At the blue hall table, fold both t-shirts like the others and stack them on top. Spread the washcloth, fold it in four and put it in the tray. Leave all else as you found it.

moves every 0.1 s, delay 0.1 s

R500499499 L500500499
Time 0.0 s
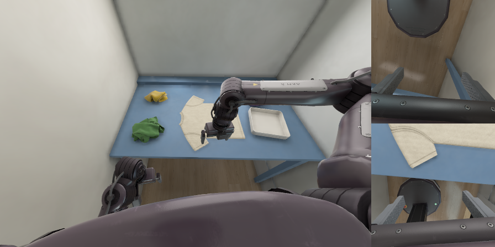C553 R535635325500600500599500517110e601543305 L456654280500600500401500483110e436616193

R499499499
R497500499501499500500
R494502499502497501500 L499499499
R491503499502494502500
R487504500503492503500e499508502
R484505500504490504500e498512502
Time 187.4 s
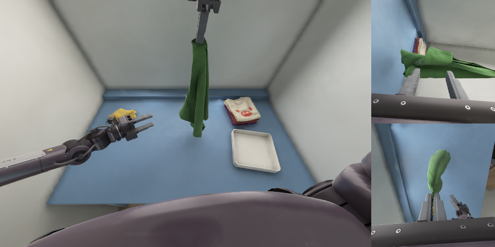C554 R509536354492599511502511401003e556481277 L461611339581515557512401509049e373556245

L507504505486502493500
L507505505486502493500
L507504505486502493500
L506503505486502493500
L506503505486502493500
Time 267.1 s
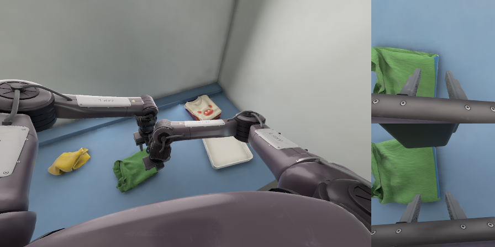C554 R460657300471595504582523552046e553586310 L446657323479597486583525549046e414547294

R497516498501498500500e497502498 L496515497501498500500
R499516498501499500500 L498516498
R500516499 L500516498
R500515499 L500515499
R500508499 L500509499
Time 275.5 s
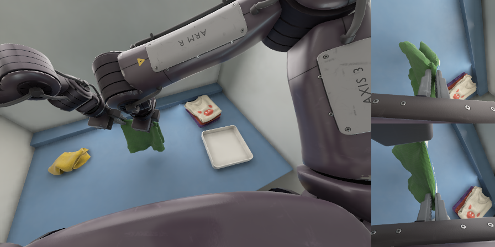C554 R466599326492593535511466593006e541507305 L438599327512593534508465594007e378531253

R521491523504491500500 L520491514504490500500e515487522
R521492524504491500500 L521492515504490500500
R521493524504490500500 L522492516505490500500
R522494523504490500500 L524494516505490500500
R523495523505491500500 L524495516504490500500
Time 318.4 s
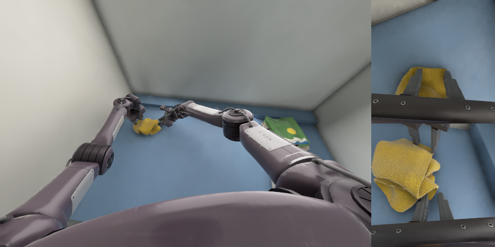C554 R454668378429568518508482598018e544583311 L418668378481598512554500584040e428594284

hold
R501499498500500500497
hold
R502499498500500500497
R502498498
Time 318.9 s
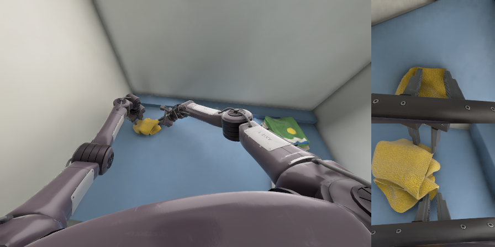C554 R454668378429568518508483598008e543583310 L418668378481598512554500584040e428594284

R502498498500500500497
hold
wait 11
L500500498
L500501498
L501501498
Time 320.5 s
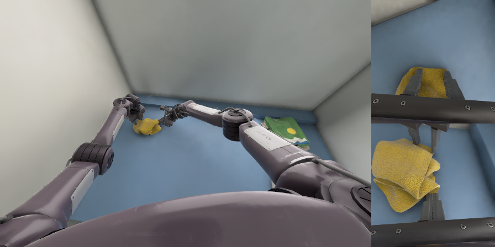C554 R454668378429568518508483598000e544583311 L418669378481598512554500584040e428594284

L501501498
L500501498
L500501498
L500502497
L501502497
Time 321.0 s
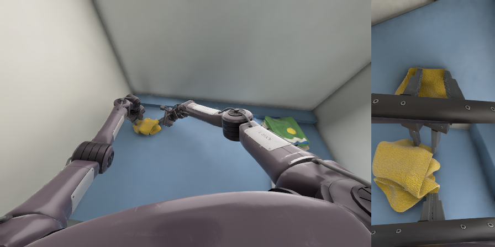C554 R454668378429568518508483598000e543583311 L418670379481598512554500584040e429593285

hold
L500503497
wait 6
L500503497
hold
hold
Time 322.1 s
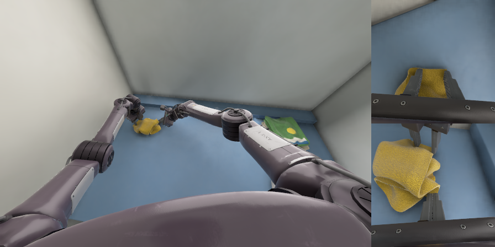C554 R454668378429568518508483598000e543583311 L417670379481598512554500584040e429593285

L500503497500500500497
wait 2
L500503497500500500496
hold
L500503497500500500497
hold
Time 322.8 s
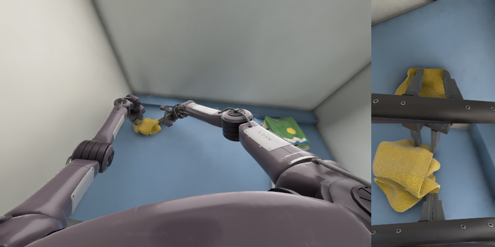C554 R454668378429568518508483598000e543583311 L417670379481598512554500584034e429592286

L500503496500499500497
hold
L501503496499500500497
hold
L501504497500500500497
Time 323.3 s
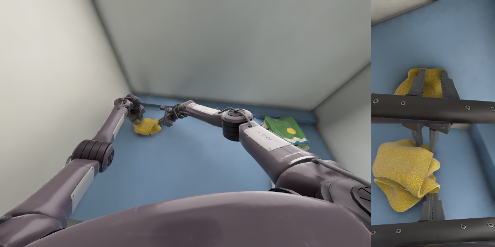C554 R454668378429568518508483598000e543583311 L417670379481598511554500584029e429592286

hold
L501503496500500500497
hold
L500503496500500500497
hold
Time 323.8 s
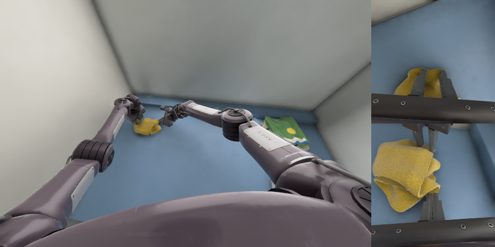C554 R454668378429568518508483598000e543583311 L418670379481597512554500584022e429592286

L501503496500500500497
hold
L501503496499500500497
hold
L500503496500500499497
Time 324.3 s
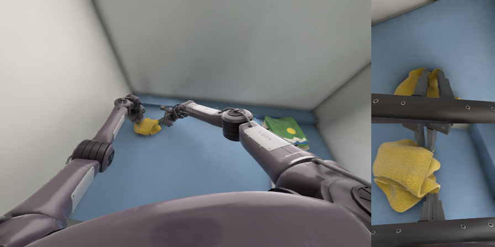C554 R454668378429568518508483598000e543583311 L418670379481597512554500584017e429592286

hold
L500504496500500500497
hold
L501503496499500500497
hold
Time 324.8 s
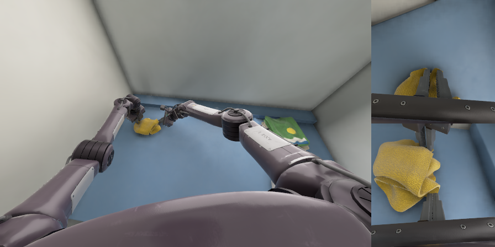C554 R454668378429568518508483598000e543583311 L417670379481598512554500584008e429592286

L501504496500500500497
hold
hold
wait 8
L500505496
hold
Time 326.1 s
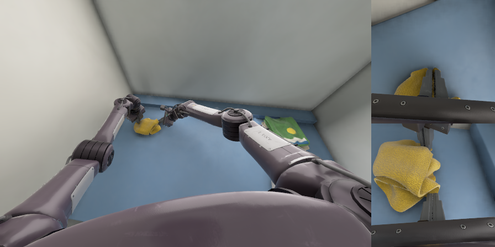C554 R454668378429568518508483598000e543583311 L417670379481597512554500584003e429592286

L501504496
hold
hold
hold
R506495497501500498540 L500495496499500500497
R512491496501500496540 L500485496
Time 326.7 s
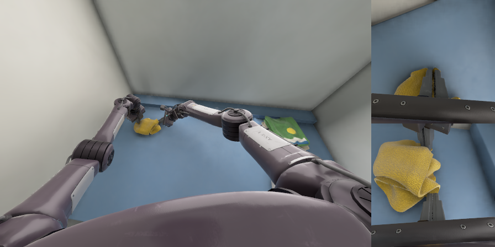C554 R454668378429568518508482598000e543583311 L417670379481598512554500584003e429592286

R514489495500501496540 L500478497
R512489493500501496540 L500475496501500500505
R509489493500500495500 L499476495
R506489495500500494500e500486506 L499477496500499499500
R504490495499500492500 L500478497500498498500
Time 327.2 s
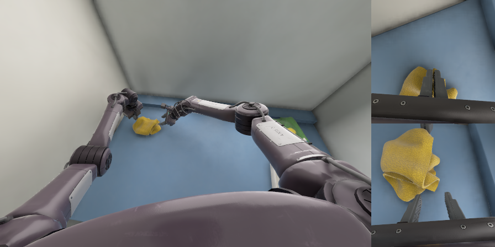C554 R460663376436574519507481598043e554579314 L417658378481598512554500584003e427595283

R503490496500501491500 L500477497501498497500
R502489494500501490500 L500477496501497497500
R503488494500501490500 L500477495501497497500
R502488495499501490500 L500477495501497497500
R502489495499501490500 L499477495501497498500
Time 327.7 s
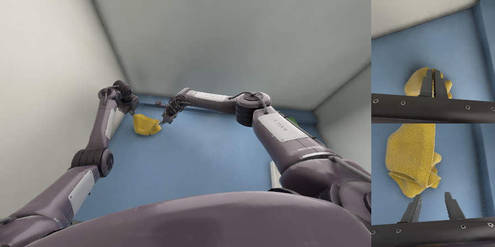C554 R461657374450584520505480598043e553571317 L416646376486598513550495586003e428597281

R501488495500501490500 L498478496501497498500
R500488494500501490500 L498478495501497497500
R500487495500501490500 L498477494501497497500
R500488496499501490500 L499479494501498498500
R500492496 L500487496
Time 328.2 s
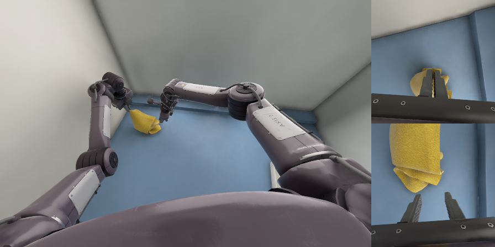C554 R461651372467592520503480598043e544563317 L415634374490598515545491589003e431598281

R500496498500500498500 L501495498500499499500
hold
hold
hold
hold
hold
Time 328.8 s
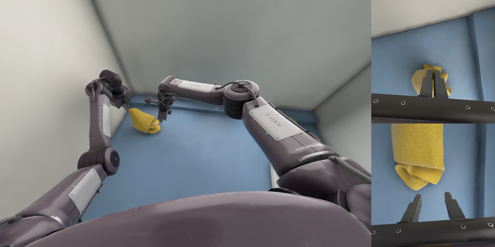C554 R461650372471594520503480598043e540561317 L415632374491599515544490589003e432598282

hold
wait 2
R511496494499499503500 L503486499502498498500
R520493490499498506500 L505473499503495497500
R524490489499498507500 L508467499504494496500
R523491488498497507500 L508468499504494496500
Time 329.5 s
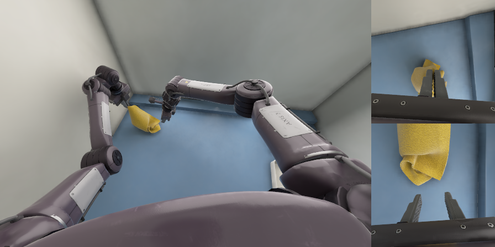C554 R466648369465592518502481598043e550561318 L416625374494598518539486591003e435598282

R520491487498497507500 L506469498503494495500
R518491486498497506500 L505470498503494495500
R516491487498498506500 L506470498503494496500
R516491486498498507500e528498495 L507470498504494496500
R516491485498497507500e528499493 L507470498505493496500
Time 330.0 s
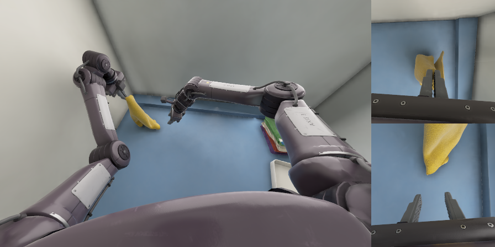C554 R476643363454588513500485599043e569562317 L419609374500597524527477593003e441595285

R515491485498496507500e525503492 L507470497506493497500
R514492484498496508500e526503490 L507470496506493498500
R513491483498496508500 L507471494506493498500
R513492482498495508500 L507470493507492498500
R512492481498495508500 L507471492507492498500
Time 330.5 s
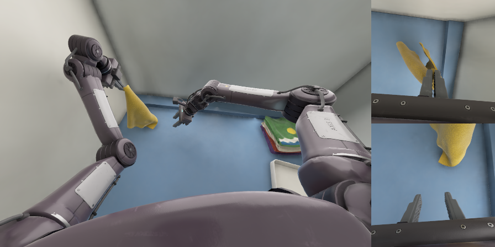C554 R484638355441580506494488599043e585562312 L423593372501594535513465593003e446593287

R511492481498496508500 L507471491506493498500e501501499
R510491481498496507500 L507471490506493498500e493504497
R509492481498496507500 L506473490506492498500e483507495
R508492481498497507500 L506477490506493498500e479508495
R505495487499498505500 L505486493504496499500e487504497
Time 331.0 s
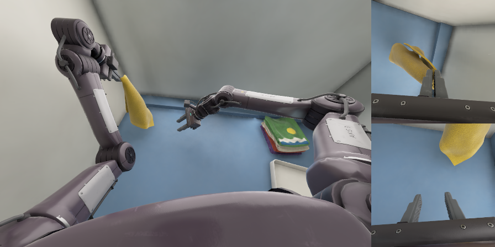C554 R490635345430571499488491599043e597563305 L427578368498589546498454589003e445595285

R502498494
L500499499
hold
L499499499501500500500
L499499498
